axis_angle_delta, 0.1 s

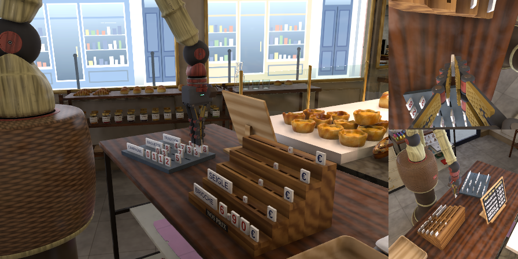R 520 -150 160, 1 1 -100, -100 0 -1, 5. Base. Camera -116 -1021 473, 56 79 -25, 81 -58 -2

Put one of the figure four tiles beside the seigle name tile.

position: -1.4 -5.7 0.7; rotation: -0.40 -0.07 -0.91 1.6; gripper: 0.0
base: 0.0 0.0 0.0
